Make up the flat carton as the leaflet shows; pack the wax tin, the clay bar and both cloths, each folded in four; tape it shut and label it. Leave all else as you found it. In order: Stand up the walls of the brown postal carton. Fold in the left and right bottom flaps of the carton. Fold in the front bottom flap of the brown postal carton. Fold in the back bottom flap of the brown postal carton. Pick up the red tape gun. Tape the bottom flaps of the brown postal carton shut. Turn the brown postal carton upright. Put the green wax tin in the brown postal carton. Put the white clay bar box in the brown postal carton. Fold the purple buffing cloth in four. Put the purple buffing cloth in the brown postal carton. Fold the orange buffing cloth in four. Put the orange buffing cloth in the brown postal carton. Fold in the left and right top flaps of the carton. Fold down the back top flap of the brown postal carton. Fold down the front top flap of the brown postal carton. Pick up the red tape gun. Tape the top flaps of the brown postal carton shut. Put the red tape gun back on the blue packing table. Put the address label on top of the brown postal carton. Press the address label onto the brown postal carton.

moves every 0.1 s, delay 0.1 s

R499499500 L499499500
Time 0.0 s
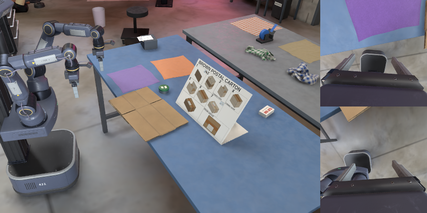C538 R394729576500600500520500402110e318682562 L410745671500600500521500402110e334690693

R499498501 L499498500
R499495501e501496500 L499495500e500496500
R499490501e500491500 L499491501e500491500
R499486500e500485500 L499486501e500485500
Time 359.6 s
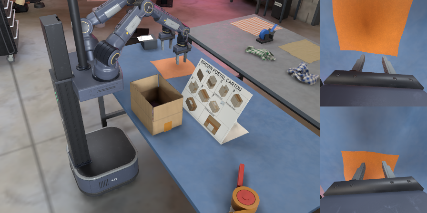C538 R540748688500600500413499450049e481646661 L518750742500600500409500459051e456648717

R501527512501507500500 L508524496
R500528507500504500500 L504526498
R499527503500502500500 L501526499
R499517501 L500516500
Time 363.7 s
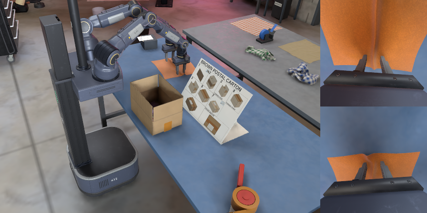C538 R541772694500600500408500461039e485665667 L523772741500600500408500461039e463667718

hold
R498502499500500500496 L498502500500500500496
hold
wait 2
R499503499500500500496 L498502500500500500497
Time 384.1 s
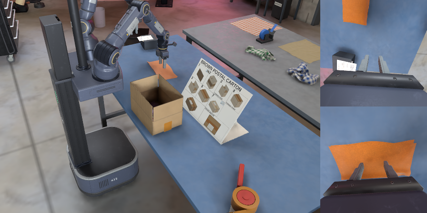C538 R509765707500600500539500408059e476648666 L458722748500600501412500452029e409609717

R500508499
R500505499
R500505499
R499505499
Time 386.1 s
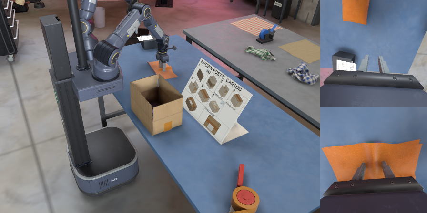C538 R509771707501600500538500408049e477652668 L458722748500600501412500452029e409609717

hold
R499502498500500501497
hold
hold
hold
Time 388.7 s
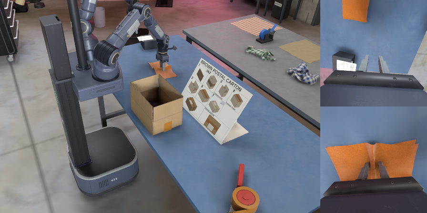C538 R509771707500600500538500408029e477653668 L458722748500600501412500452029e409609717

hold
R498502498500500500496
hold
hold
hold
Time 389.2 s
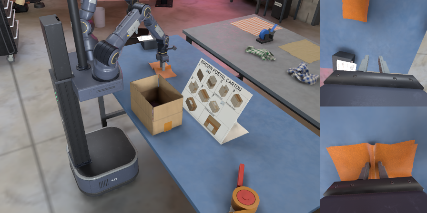C538 R509771707501600501538500408025e477652668 L458722748500600501412500452029e409609717

R499502498500500501496
hold
hold
hold
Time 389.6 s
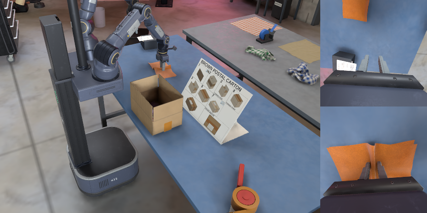C538 R509771707500600501538501408021e477652668 L458722748500600501412500452029e409609717

R498502499500500500496
hold
hold
hold
R499502498500500500496
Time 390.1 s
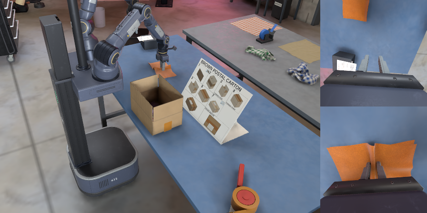C538 R509771707500600501538501408018e477652668 L458722748500600501412500452029e409609717

hold
hold
hold
R498502498499500500496
hold
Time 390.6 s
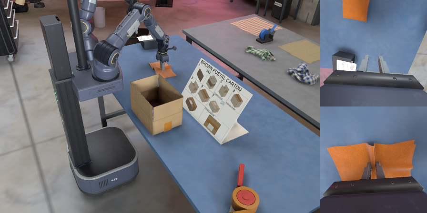C538 R509771707500600501538501407014e477652668 L458722748500600501412500452029e409609717

R498502499500500500497
hold
R499502498500499500497
hold
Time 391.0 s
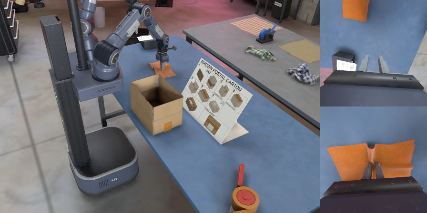C538 R509771707501600500538500407010e477652668 L458722748500600501412500452029e409609717

hold
hold
R499497498
R499492498
R499488499
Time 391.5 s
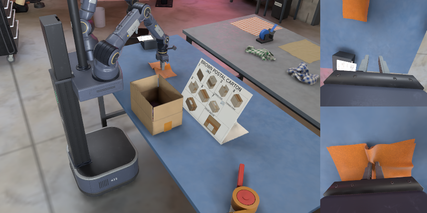C538 R509771707500600500539500408010e477652668 L458722748500600501412500452029e409609717

R500485499
R500482499
R500480499
R499478499
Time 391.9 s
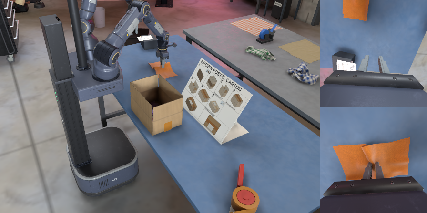C538 R509764707501600500539500408010e476648666 L458722748500600501412500452029e409609717

R499477499
R499478499
R500478499
R500478499
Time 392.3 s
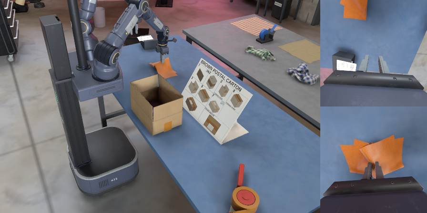C538 R509756707501600500539500408010e474642664 L458722748500600501412500452029e409609717

R500477499
R499478499
R499478499
R499478499
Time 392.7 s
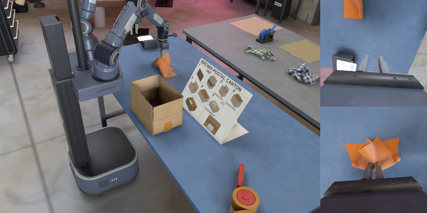C538 R509746707501600500539500408010e472637661 L458722748500600501412500452029e409609717

R500478499
R500478499
R500480499
R499487499
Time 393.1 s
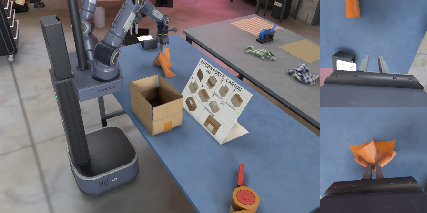C538 R509738707500600500539500408010e470632658 L458722748500600501412500452029e409609717

hold
hold
hold
hold
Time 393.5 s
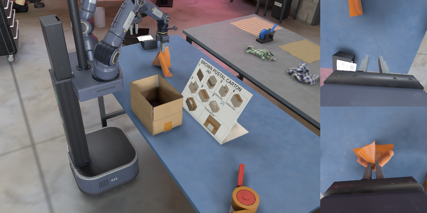C538 R509735707500600500539500408010e469631657 L458722748500600501412500452029e409609717

hold
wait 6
R499499498
R493502496501500499500
R487505493501500497500
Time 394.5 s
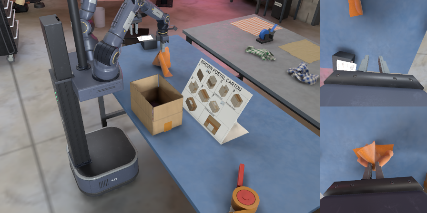C538 R509736707500600500539500408010e469631657 L458722748500600501412500452029e409609717

R483507492502500496500
R483507492502500496500
R483507492502500497500
R483507492501500496500
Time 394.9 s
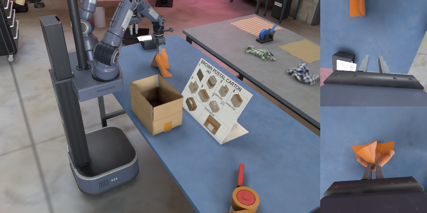C538 R503738704505600502539500408010e465628656 L458722748500600501412500452029e409609717

R483509492502500496500
R484510493502500495500
R486510493502500495500
R486510493502500495500
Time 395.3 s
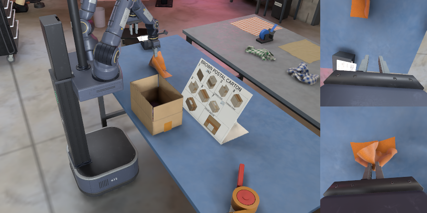C538 R497742702511599505539500408010e459625657 L458722748500600501412500452029e409609717

R486510493502500495500
R486511493502500495500
R486511493502500495500
R486511493503500495500
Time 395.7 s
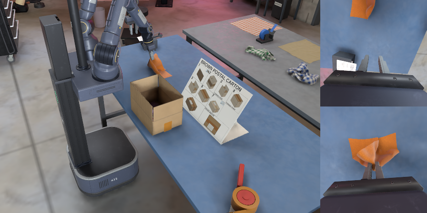C538 R491747699518598508539500408010e452625659 L458722748500600501412500452029e409609717

R486512493503500495500
R487513494503500494500
R487515494502500494500
R487515494502500494500
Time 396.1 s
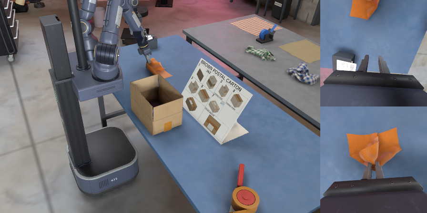C538 R486752697525596511539501408010e444627663 L458722748500600501412500452029e409609717

R487514494503500494500
R488514494503500494500
R490513494502500495500
R492512495502500496500
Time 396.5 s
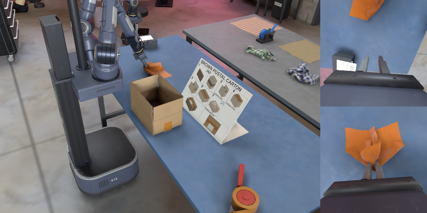C538 R480758695534593515539501408010e433632670 L458722748500600501412500452029e409609717

R493511496502500497500
R493511496501500497500
R495507498501500498500
R498502498
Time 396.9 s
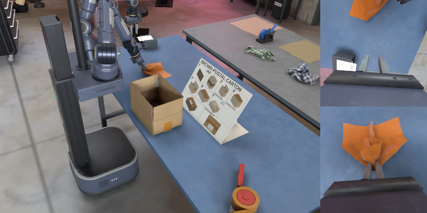C538 R477764694538591516539500408010e425638674 L458722748500600501412500452029e409609717

hold
hold
hold
hold
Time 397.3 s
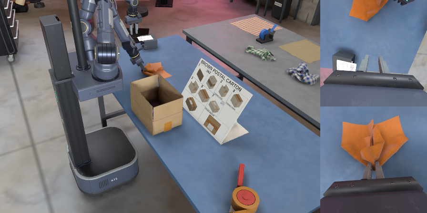C538 R477764693539591517538501408010e424639674 L458722748500600501412500452029e409609717

R500500499500500500508
R500499499
hold
hold
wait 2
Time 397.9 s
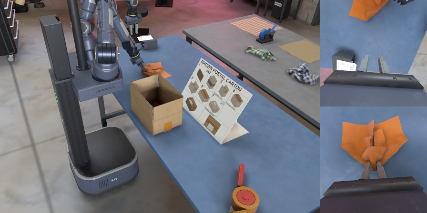C538 R477764693539591517538501408018e424639674 L458722748500600501412500452029e409609717

R499499499500500500517
hold
hold
hold
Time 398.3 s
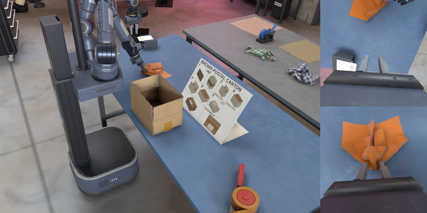C538 R477764693539591517538501408035e424639674 L458722748500600501412500452029e409609717

R499497498
R496489497 L501499499
R493480496500500500505 L502499500
R492475496 L502499500
R494476495500499500500 L503500500500500500503
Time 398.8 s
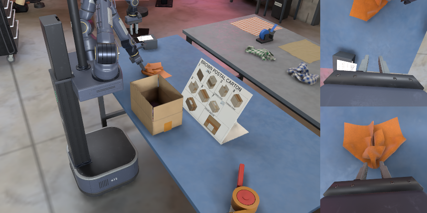C538 R476760693539591517538501408035e422635671 L458722748500600501412500452029e410610717

R502483496497493503500 L508503497
R511489497495487505500 L513506495500500500505
R517492497494484506500 L517508494
R517492496494483506500 L517508494
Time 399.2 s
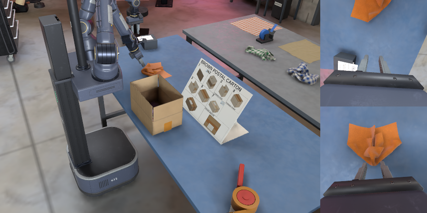C538 R476753692534593517547499412040e429627664 L461723748500600500412500452034e413611718

R515491496494483506500 L516508494
R515492496494484506500 L516508494500500499503
R516492497494484506500 L515508494
R517492496494483507500 L516508494
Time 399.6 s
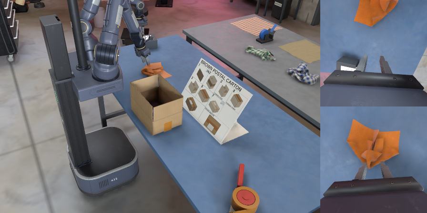C538 R483749690522596515567497425040e449622656 L468727746500600500412500452037e420614717

R516491496494484507500 L516508494
R516491496494484506500 L516508494500500500503
R515491496494484506500 L515508494
R516493496495483506500 L515509494
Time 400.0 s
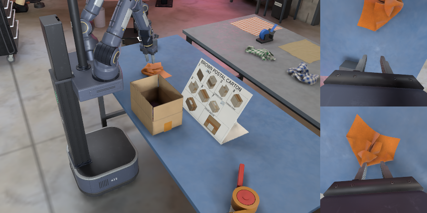C538 R490746689510599510583498444040e467621646 L475731744500600500412500452040e426617717

R516498496496483503500 L515510491
R517502497498483501500 L515512489
R516504498498483500500 L515513488
R517504499498483500500 L515513487
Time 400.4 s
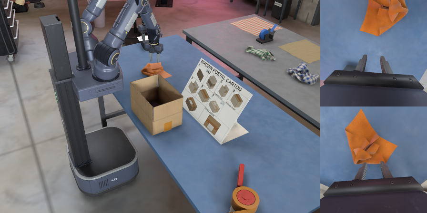C538 R497745688503600506594500465040e477624641 L482735741500600500412500452040e432621716

R516505499499483500500 L515513487e518512491
R516505498499483500500 L515513487
R516505498499483500500 L515513487
R516504499498483500500 L515513488
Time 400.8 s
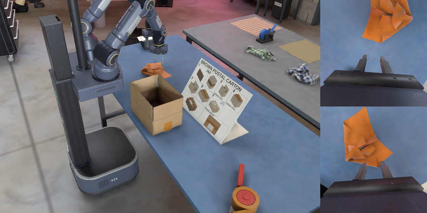C538 R504747687501600504599499490040e484628639 L488741736500600500412500452040e439625713

R517504499498483500500 L515513488
R517504499498483500500 L515513488
R517505498499483500500 L515513487
R515504499499484500500 L514512488
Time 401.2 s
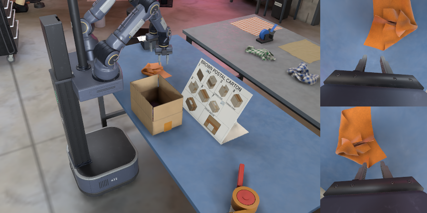C538 R511749687500600501599500514040e489633637 L495747731500600500412500452040e445631710

R509502498499491500500 L508507493
hold
hold
R498499500500500499500
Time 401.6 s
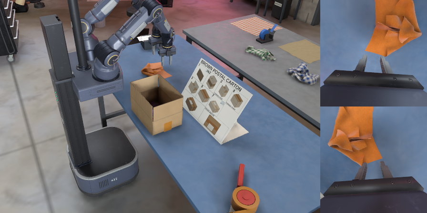C538 R516751687499600500596501529040e493636636 L499751728500600500412500452040e449634709

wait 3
L499499500
hold
hold
R499508499500495500500 L499508499500504500503
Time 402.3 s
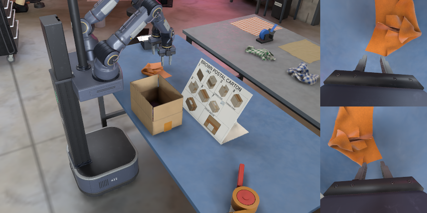C538 R516751687500600500596500529040e492636637 L499750728500600500412500452040e449634709

R500517499500491500503 L499517499500507500500
R500522499500490500500 L499522498500509500500
R500522499500489500505 L500521498500510500505
R499521499500489500500 L500521498500510499500
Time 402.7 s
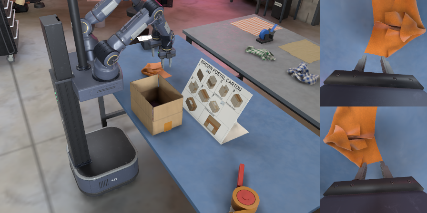C538 R516756687500600500593500538043e495640638 L499756728500600500409500460043e451637710

R499521499501489500500 L500521498500510499500
R499521499500489500500 L499521498500510500500
R500520499500490500500 L499520498500509500500
R499514500500494499500 L499515498
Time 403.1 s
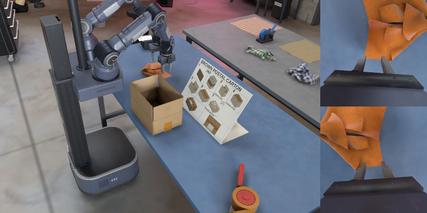C538 R516765686500600500585500552045e498646640 L499765727500600500404500473045e454643713

R499509499 L499509499
R499505500 L500505500
R499505499500500500500 L500505500
R499505499 L499505500
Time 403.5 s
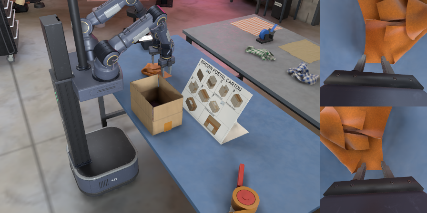C538 R516770686500600500582500557045e499649641 L499770727500600500403500478045e456647714

R500505499 L499504499
hold
hold
R500503500500500500497 L499503500500500500497
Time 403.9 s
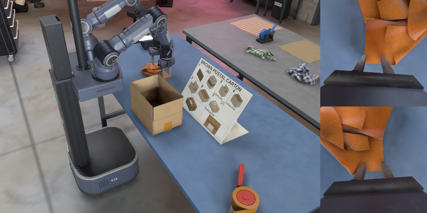C538 R516771686500600500582500557045e499650642 L499771727501600500403501478044e457648714

hold
hold
hold
R499503499500500500496 L499503499500500500497
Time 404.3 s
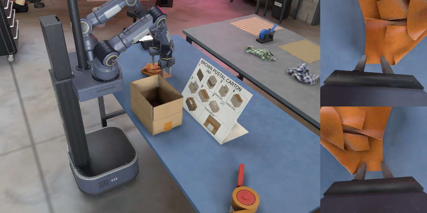C538 R516772686500600500582500557042e500651642 L499772727500600500403500478042e457648714

hold
R499503499500500500497 L498503499500501500496
hold
R499503499500500500496 L498503500500500500496
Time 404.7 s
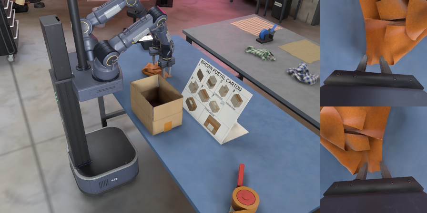C538 R516772687500600500582500557036e499651642 L499772727500600500402500478035e457648714

hold
R499503499500500500496 L498503500500500500497
hold
R499503499500500500496 L499503500500500500496
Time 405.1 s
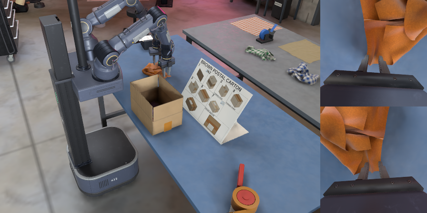C538 R516771687500600500582500557028e499651642 L499772727500600500402500478029e457648714

hold
R499503499500500500497 L498503500500500500496
hold
R499503499500500500496 L498503499500500500497
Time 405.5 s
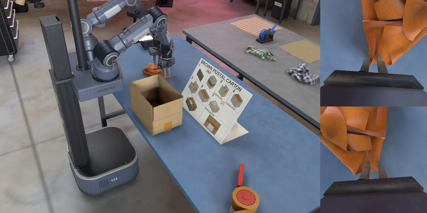C538 R516771687500600500582500557022e499651642 L500772727500600501402500478021e457648714

hold
R499503498500500500496 L498503500500500500496
hold
R499503499500501500496 L498503500500500500496
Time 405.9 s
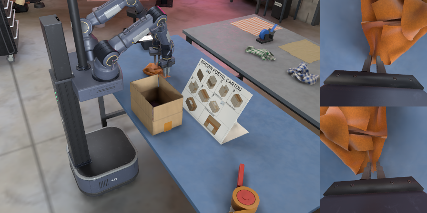C538 R516771686500600500582500557014e499650642 L499772727500600501402501478015e457648714

hold
R500503499500500500497 L498503500500500500497
hold
R500503499500500500497 L498503499500500500497
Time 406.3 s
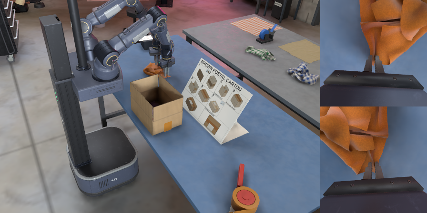C538 R516771686500600500582500557008e499650642 L500772727501600501402501478008e457648714

hold
R500503499500500500497 L498503499500500501497
hold
hold
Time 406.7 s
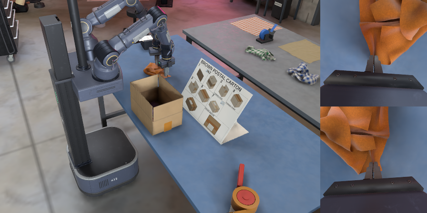C538 R516772686500600500582500557002e500651642 L500772727500600501402501478002e457648714

R500503499500500500505 L498503499500500500505
hold
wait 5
R499499499 L498498499
R499494499 L498494499e499497498
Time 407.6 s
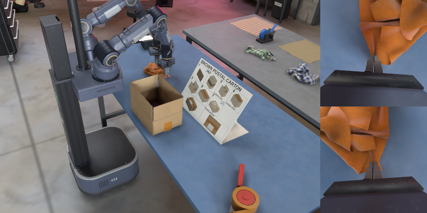C538 R516771686500600500582500557002e500651642 L500772727501600501402501478002e457648714

R500490499500501500500 L498490500500499500500e497493497
R500486499 L497486500500498500500e496491497
R501485498500502500500 L496485501500496500500e495490498
R502483498500503500500 L496484502500493500500e494489498
